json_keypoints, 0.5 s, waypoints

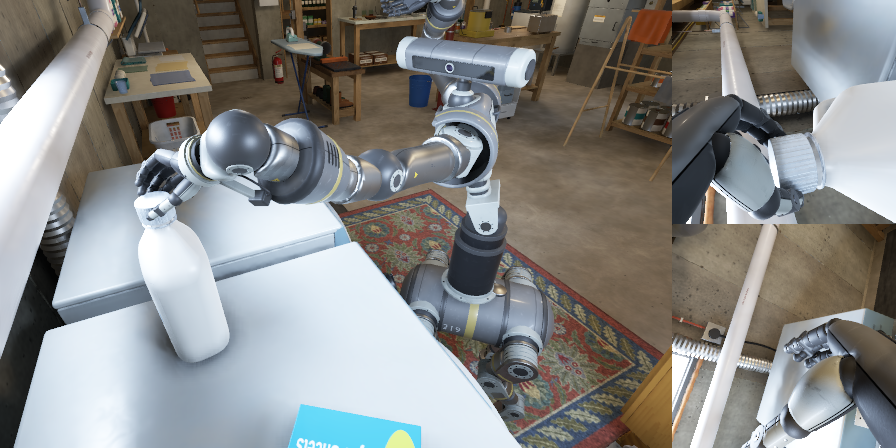R 390 -116 504, 31 95 3, 88 -27 -40, 81, tips 13 -10 103, 18 89 104, 3 90 105, -11 90 102, -24 88 86. L 528 755 280, 58 47 -66, -67 74 -7, 42, tips 5 -15 103, 15 -69 105, 2 -69 106, -13 -60 101, -23 -62 92. Camera 107 1087 563, 31 -76 -57, -93 -36 -2
{"right": {"points": [352.8, -230.5, 499.9, 346.0, -102.8, 523.9, 434.3, -130.2, 484.1], "thumb": [12.5, -10.3, 103.3], "index": [17.8, 89.0, 104.3], "middle": [3.3, 89.6, 105.3], "ring": [-10.6, 89.9, 102.2], "little": [-23.7, 87.8, 85.8]}, "left": {"points": [457.9, 699.0, 360.0, 507.1, 778.1, 278.2, 548.7, 732.6, 282.6], "thumb": [5.0, -15.0, 103.3], "index": [15.3, -69.4, 105.1], "middle": [1.8, -69.5, 105.7], "ring": [-12.7, -59.9, 101.0], "little": [-23.0, -62.0, 91.8]}}

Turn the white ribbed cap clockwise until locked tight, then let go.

{"right": {"points": [355.7, -226.6, 500.2, 348.8, -98.8, 523.9, 437.0, -126.3, 484.0]}, "left": {"points": [466.7, 696.2, 370.2, 506.5, 779.3, 286.6, 553.8, 733.3, 289.4], "thumb": [4.4, -12.5, 103.5], "index": [15.5, -71.9, 105.0], "middle": [1.8, -71.8, 105.8], "ring": [-12.6, -61.5, 100.9], "little": [-23.0, -64.0, 91.8]}}
